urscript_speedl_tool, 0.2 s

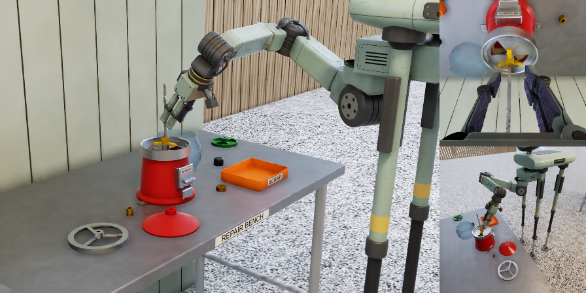R -114 405 1542, -44 82 36, -64 0 -77, 42. Base. Camera 645, 1 30 95, 100 -2 0

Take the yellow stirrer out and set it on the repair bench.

speedl(in_tool([-0.015, -0.027, 0.128, -0.05, -0.02, -0.05]), a=5)
rq_move(166)
set_base([0.000, 0.000, 0.00])
